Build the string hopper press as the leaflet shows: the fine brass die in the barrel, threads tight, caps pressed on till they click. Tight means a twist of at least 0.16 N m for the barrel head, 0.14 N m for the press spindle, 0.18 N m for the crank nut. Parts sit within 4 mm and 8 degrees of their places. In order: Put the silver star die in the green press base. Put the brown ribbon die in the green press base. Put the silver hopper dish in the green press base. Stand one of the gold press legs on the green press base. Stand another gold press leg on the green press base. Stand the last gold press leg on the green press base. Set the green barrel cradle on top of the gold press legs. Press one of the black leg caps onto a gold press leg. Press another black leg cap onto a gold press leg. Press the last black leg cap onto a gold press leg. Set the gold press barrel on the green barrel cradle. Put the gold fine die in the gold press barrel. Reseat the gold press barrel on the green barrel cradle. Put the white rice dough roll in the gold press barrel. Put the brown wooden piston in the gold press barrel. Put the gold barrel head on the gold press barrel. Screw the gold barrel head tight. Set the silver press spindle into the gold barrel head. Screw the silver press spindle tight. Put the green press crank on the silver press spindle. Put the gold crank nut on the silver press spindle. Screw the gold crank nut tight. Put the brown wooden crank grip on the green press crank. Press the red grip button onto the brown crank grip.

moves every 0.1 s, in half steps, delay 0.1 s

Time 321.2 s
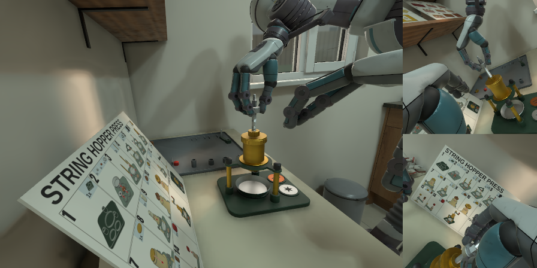C519 R533526365501600500401501485019t521538653i534577654m509577655e572430475 L549531311473590535554544428119t521514652i530370654m506370654e644442197

R500500494503588500500
R502498496503586500500e459484398
R500500497503586500500
R499500496503588500500e470484402
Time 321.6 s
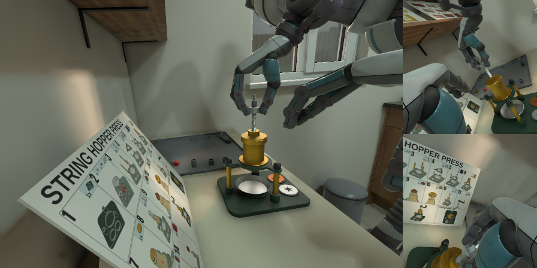C519 R533526364500600499411501546018t521538653i534577654m509577655e564428456 L549531311473590535554544428119t521514652i530370654m506370654e644442197

R499500496503586500500
R499500496503582500500e478498423
R499500498504566499500
R498500501504548499500e493492458
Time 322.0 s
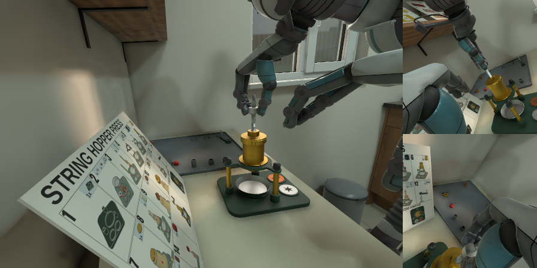C519 R533527364500600500453500588018t521538653i534577654m509577654e559428442 L549531311473590535554544428119t521514652i530370654m506370654e644442197

R498498501502526499500
hold
Rt503513497i499493498
Rt503511498i499494499m500493498
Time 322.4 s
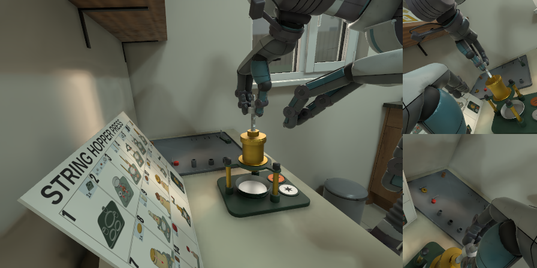C519 R533527364500600501467499594018t521538653i534577654m509577655e559427439 L549531311473590535554544428119t521514652i530370654m506370654e644442197

Rt503508498i499495499m500494498
hold
Rt503509498
Rm500495498
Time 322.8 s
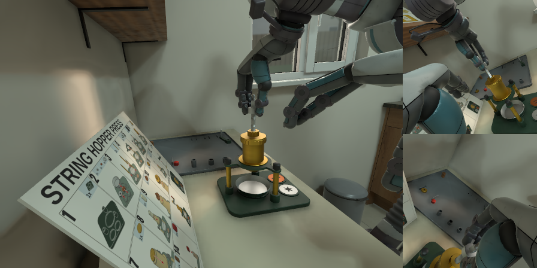C519 R533526364500600501467499594019t522538653i534577655m509577655e559427439 L549531311473590535554544428119t521514652i530370654m506370654e644442197

hold
hold
R499498498500498500500t501505499i499498499m500497499
R502498499500492500500t500500499i500499500m499500500
R502498499500476500500t500499500i500501500m500501500e507488505
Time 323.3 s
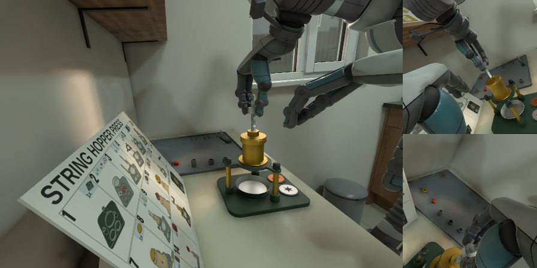C519 R533526364500600501465499594020t522537653i534578655m509578655e559426439 L549531311473590535554544428119t521514652i530370654m506370654e644442197

R502498499500458500500
R502498499500438500500t500499500i500501500m501501500
R503498500500422500500t500499500i500501500m500501500e522486555
R501500502500414500500t500497500i500503500m500504500
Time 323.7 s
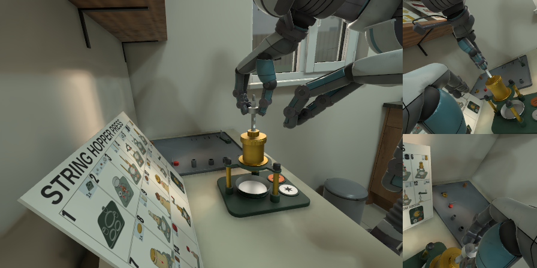C519 R533526364501600502430499571023t522536653i534580655m509579655e562423446 L549531311473590535554545429119t521514652i530370654m506370654e644442197

R501500502498414501500i500503499m500504499e531494584
R503502503497414500500
R503500503497414500500i500502500e539508599
R501500504497414500500
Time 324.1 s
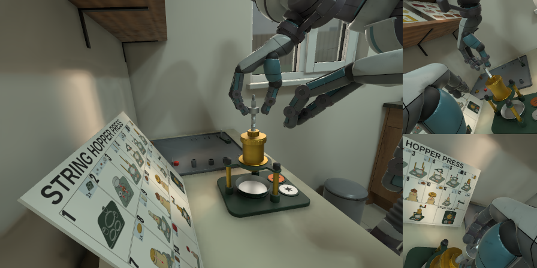C519 R533526364500600502401500516029t522533653i534582654m509583654e569424464 L549531310473590535554545429119t521514652i530370654m506370654e644442197

R500498503497414500500e545518596
R500500503499414498500
R498500504499414498500i500499500e543516577
R497502503497420497500m500499500
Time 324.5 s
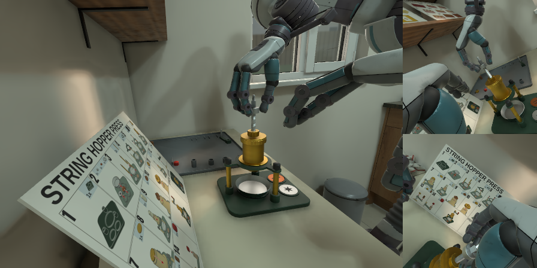C519 R533526364500600503410501456030t522533653i534583655m509583654e577427480 L549531311473590535554544429119t521514652i530370654m506370654e644442197

R497498503496428498500
R498500501496436498500e518520535
R496500501497442497500e508526527
R496500501497448497500
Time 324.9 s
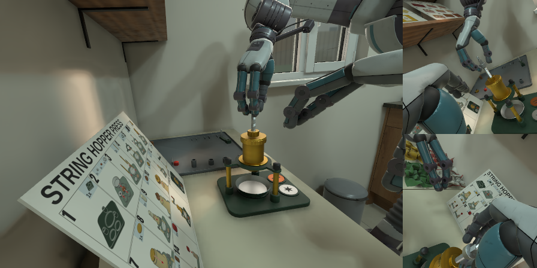C519 R533526365499600502442502419029t522533653i534582655m509582654e581429487 L549531311473590535554544429119t521514652i530370654m506370654e644442197

R496500501497452497500
R497498500499452498500
R498502501499450498500
R498502501500446497500
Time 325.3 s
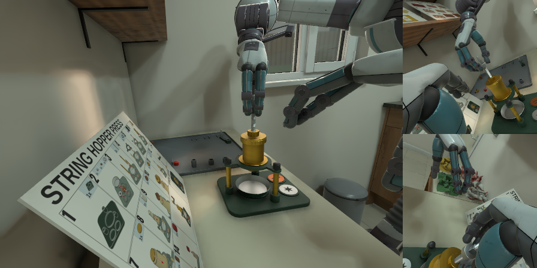C519 R533526365499600501474501403029t522533653i534582655m509582654e580438490 L549531311473590535554544428119t521514652i530370654m506370654e644442197

R497502503500440497500e476568497
R497502500500430497500
R497502500500422497500e460560466
R499504498502418496500
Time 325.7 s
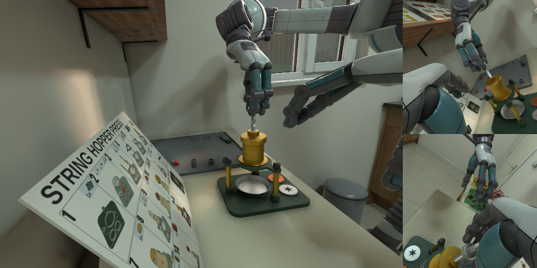C519 R533526365499600501523501403029t522533653i534582655m509582654e574451487 L549531311473590535554544428119t521514652i530370654m506370654e644442197

R499500496502418496500e451536442
R500500497502432496500
R500500497503452497500
R502498499503474497500
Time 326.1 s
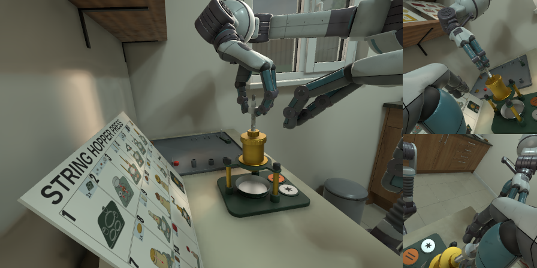C519 R532526365499600500566500425029t522533653i534582655m509582654e566458478 L549531310473590535554544428119t521514652i530370654m506370654e644442197

hold
R501500502502498499500
hold
hold
hold
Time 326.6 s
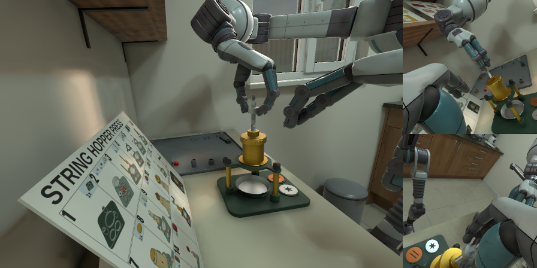C519 R533526365500600501569500428029t522533653i534582655m509582654e565458476 L549531311473590535554544428119t521514652i530370654m506370654e644442197

hold
R500500500500502500500t500502500i500497500m500497500
Rt500504500i500495500m500495500
R500500500500502500500i500495500
R500500500500504500500t500504500i500495500m500495500
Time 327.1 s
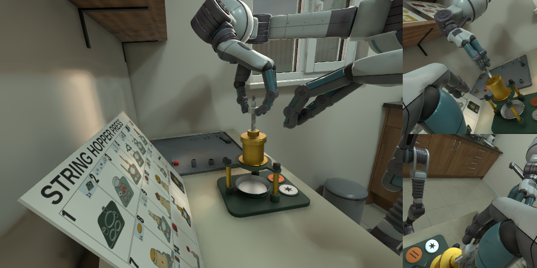C519 R533526365500600501569500427022t522536653i534578655m509579655e565458476 L549531311473590535554544428119t521514652i530370654m506370654e644442197

Rt500499500i500495500m500501500
R500500500500506500500t500501500i499499500m500499500e504492505
R498502501500520500500t500506499i499498499m499497499e510488515
R498500501500538500500t501511497i499496498m499494498
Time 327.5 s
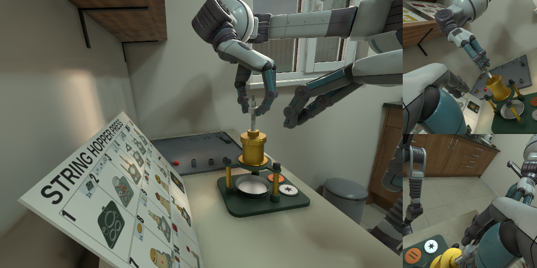C519 R533526365500600501563501423021t521536653i534577655m509579655e566456478 L549531310473590535554544429119t521514652i530370654m506370654e644442197

R500502503498560501500
R500500503498576501500t501511497i499495498e543466552
R501500502498582501500t501512497i499494498m500494497
R502498499498580501500
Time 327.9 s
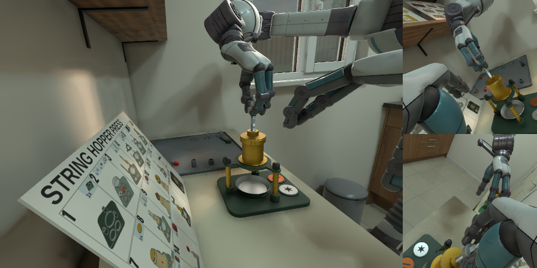C519 R532526365501600502518502402019t521538653i534576654m509578654e574450487 L549531311473590535554545428119t521514652i530370654m506370654e644442197

R502500499497574503500e537434524
R502498499497566503500
R502498499497558503500
R502498499500552503500
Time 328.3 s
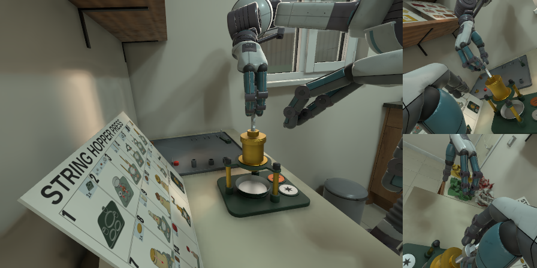C519 R533527365501600501470501405018t521538653i534576654m509578654e580436489 L549531311473590535554544429119t521514652i530370654m506370654e644442197

R502498499501550502500e511462491
R502498499501550502500
R500498500500552503500e500498500
R500500500500556503500
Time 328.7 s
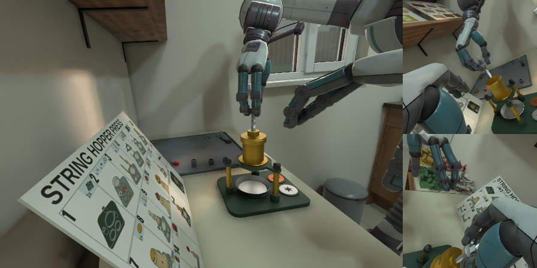C519 R533527365501600501438502422018t520538653i534576654m509578654e581431488 L549531311473590535554544428119t521514652i530370654m506370654e644442197

R502500499500566503500e480536496
R502498499501574502500
R502500499501582502500t503512497m500493498
R500500497501586502500e455492433
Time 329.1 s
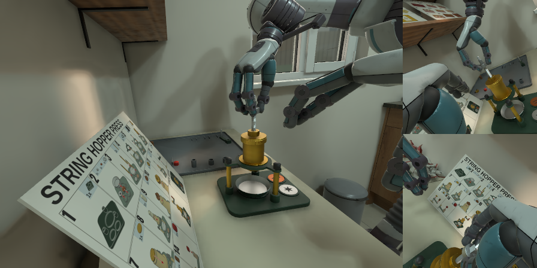C519 R533527365501600500407501463018t521538653i534576654m509578654e576436484 L549531311473590535554544428119t521514652i530370654m506370654e644442197

R502500496501586502500e453480419
R500500497503586503500
R500500497504588502500e450486397
R500500497503588500500e456484395
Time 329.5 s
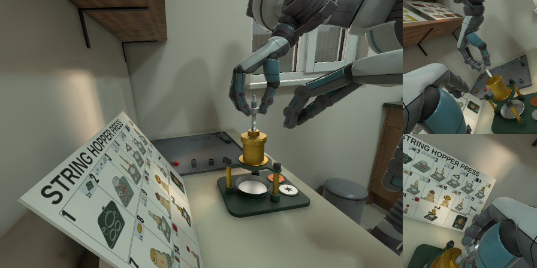C519 R533527364500600499403500525018t521538653i534576654m509578654e566433467 L549531311473590535554544428119t521514652i530370654m506370654e644442197

R500500497503586500500e465476393
R500500497504586499500
R500500497504586499500e470502417
R499500498504582499500e480490422
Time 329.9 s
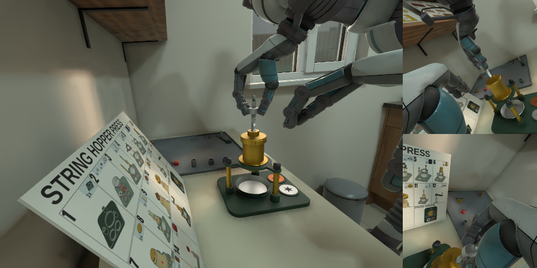C519 R533527364500600500436500576018t521538653i534576654m509578654e560431449 L549531310473590535554544428119t521514652i530370654m506370654e644442197

R499500498503566500500e492472430
R502500499502546499500e501466446
R502500499502526499500
R500500500
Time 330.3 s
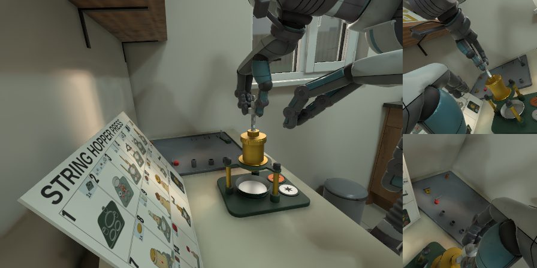C519 R533527364499600500467499594018t521538653i534576654m509578654e559426439 L549531311473590535554544428119t521514652i530370654m506370654e644442197

hold
hold
hold
hold
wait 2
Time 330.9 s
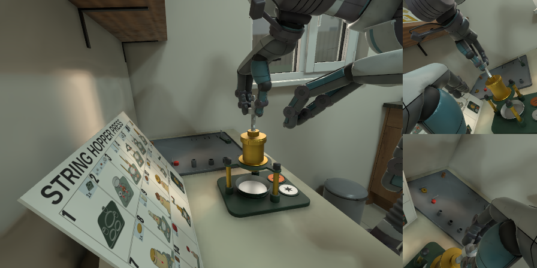C519 R532527364500600501467499594018t521538653i534576654m509578654e559426439 L549531311473590535554544428119t521514652i530370654m506370654e644442197

R502502499
hold
Rt503511497i498493498
hold
R500500500500498500500t502506499i499497499m500496499
R500500500500496500500t499500500i501500500m500500501
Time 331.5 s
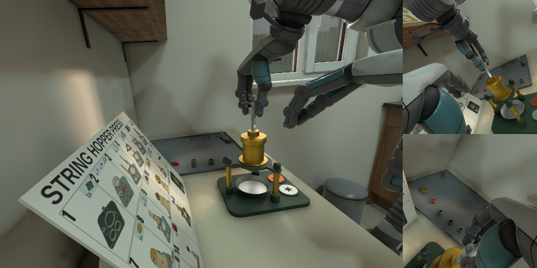C519 R533527364500600501467499594019t522538653i534577654m509578655e559426439 L549531311473590535554544428119t521514652i530370654m506370654e644442197

R502500499500486500500t499499500m500501500e504492502
R502502499500468500500i500501500
R502502499500446500500t500499500m500501500
R503500500500428500500t500499500i499501500m500501500e519484549
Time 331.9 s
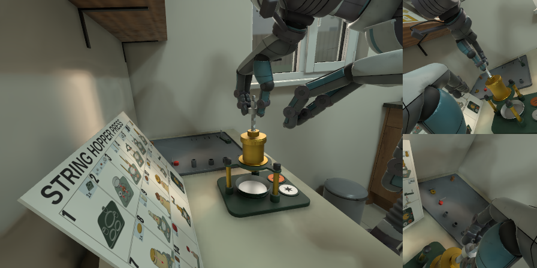C519 R533527364500600501447499585022t521537653i535579655m509580655e560425442 L549531310473590535554544429119t521514652i530370654m506370654e644442197

R503498500500418500500t500497500i500502500m500503500
R503498503500414500500t500498500i500502499m500503499e530488577
R503500503499414498500i500502499m500503499
R501500502497414500500i500501500m500501500e536506596
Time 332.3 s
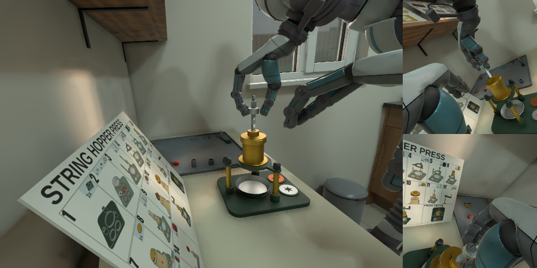C519 R533527364501600502408500539027t521535653i534581654m509583654e566423456 L549531311473590535554545429119t521514652i530370654m506370654e644442197

R500500503497414500500
R500498503497412500500i500501500e544516599
R498498504497412500500
R498500504497414500500t500499500e545518585
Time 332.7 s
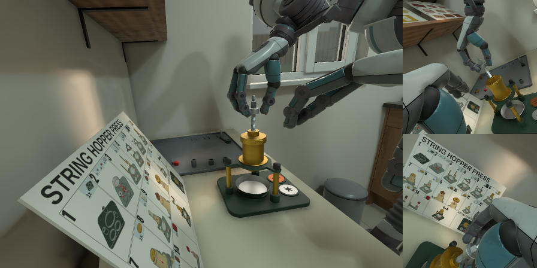C519 R533527364500600503403501477028t521535653i534582654m509583655e574425475 L549531311473590535554545429119t521514652i530370654m506370654e644442197

R498500504497418500500
R498498501497424497500i499500501
R498500501497432497500
R496500501497440497500e512522532
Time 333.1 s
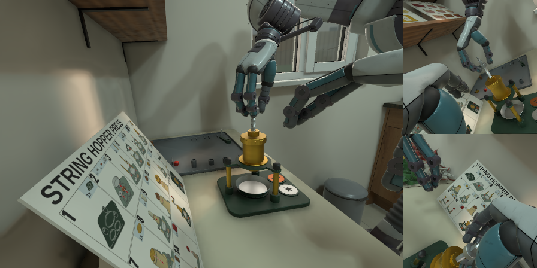C519 R534527365500600503430502429029t521534653i534583655m509583655e580426485 L549531311473590535554544429119t521514652i530370654m506370654e644442197

R496500501496446498500
R496500501496450498500
R496498501499452498500
R497500500500452497500
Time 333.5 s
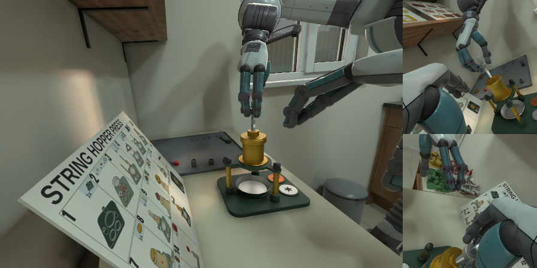C519 R533527365499600502461501408029t521534653i533582655m509583655e581432488 L549531311473590535554544428119t521514652i530370654m506370654e644442197

R497500500500448497500
R498502501500442497500
R497502503500434497500e473570494
R497502503500426497500
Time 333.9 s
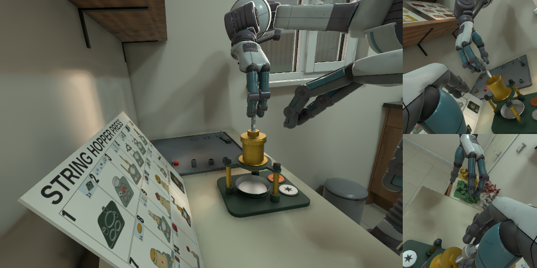C519 R533527365499600502502502400029t521534653i533582655m509583655e577446489 L549531311473590535554544428119t521514652i530370654m506370654e644442197

R497500500500420497500e459556462
R500502497502416496500
R499500496502424496500e454530442
R499500496502442496500
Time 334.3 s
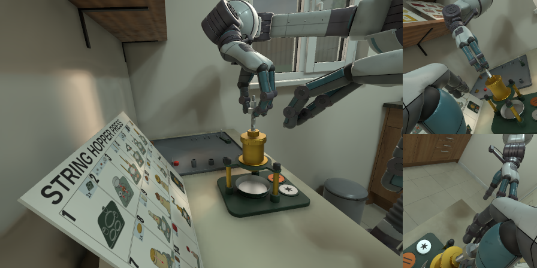C519 R533527365499600500556501417029t521534653i533582655m509583655e568456481 L549531311473590535554544428119t521514652i530370654m506370654e644442197

R500500497503462497500
R502500499502482499500
hold
R501500502
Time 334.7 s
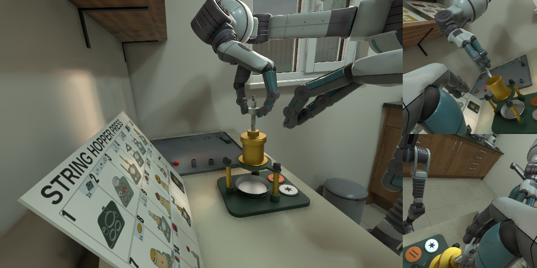C519 R533527364500600500570500428029t521534653i533582655m509583655e565458476 L549531311473590535554544428119t521514652i530370654m506370654e644442197

hold
Rt500502501i500496500m500496500
Rt500504501i500494500m500494500
R500500500500502500500i500494500
R500500500500504500500t500503500i500493500m500494500
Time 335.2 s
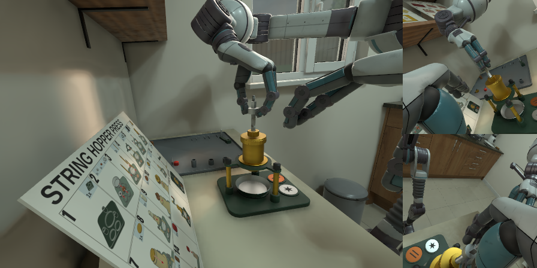C519 R533527364500600501569500428023t521535654i533578655m509579655e565458476 L549531311473590535554544429119t521514652i530370654m506370654e644442197

Ri500498499m500499499
R500500500500502500500t501508498i500496499m500497499
R498500501500510500500t501514496i499495497m500496497e507490508
R498500501500528500500t502517495i499492497m499493497e516486521
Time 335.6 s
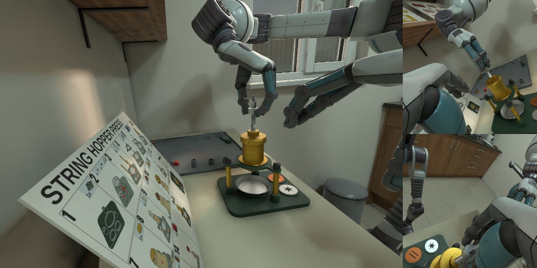C519 R533527364500600501567500426020t521536654i534576655m509578655e566457477 L549531311473590535554544429119t521514652i530370654m506370654e644442197

R500500503500548500500
R503500503498568501500m499492497e539476554
R503498503498580501500
R503498500498582501500e544448544
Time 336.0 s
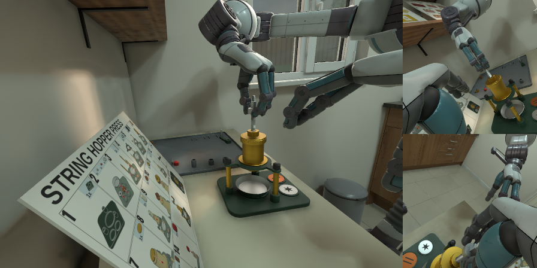C519 R533527365500600502534501406018t521538653i534576654m508577654e572452486 L549531311473590535554544429119t521514652i530370654m506370654e644442197

R502498499498578501500
R502498499497570503500
R502498499497562503500e527424500
R502498499498556501500
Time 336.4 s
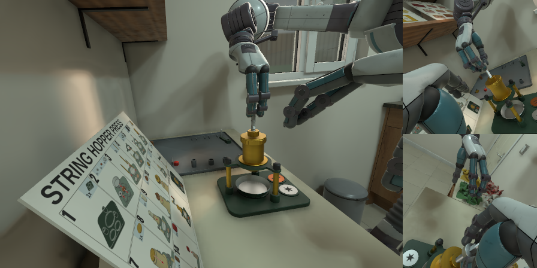C519 R533527365501600501481501402018t521538653i534576654m508577654e579438489 L549531311473590535554544429119t521514652i530370654m506370654e644442197

R502498499498552501500e514454495
R502498499500550503500e507484499
R502498499501550502500e498508501
R502498499501554502500e493522504
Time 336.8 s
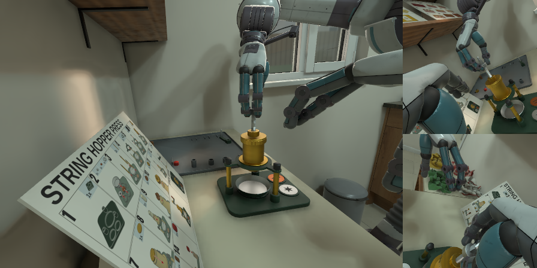C519 R533527365501600501447501416018t520538653i534576654m508577654e581433489 L549531311473590535554544429119t521514652i530370654m506370654e644442197

R502498499500560503500
R502498499500570503500
R503498497501578502500e469498458
R502500496501582502500e460488439
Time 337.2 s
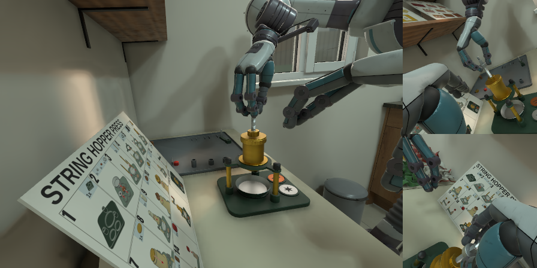C519 R533527365501600500415501448018t520538653i534576654m508577654e577436485 L549531311473590535554544428119t521514652i530370654m506370654e644442197

R500500497501586502500
R500500497501588502500e451484410
R500500497503588503500t504514496i498491497
R502500496504586502500e453482398
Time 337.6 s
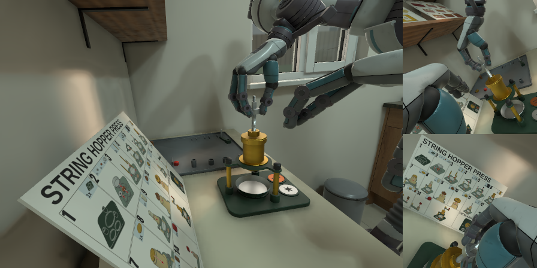C519 R533527364501600499400501507018t520538653i534576654m508577654e568433470 L549531311473590535554544428119t521514652i530370654m506370654e644442197

R502500496503586500500e459482392
R499500496503588500500e466478397
R497500497503588500500
R499500498504586499500e473502417
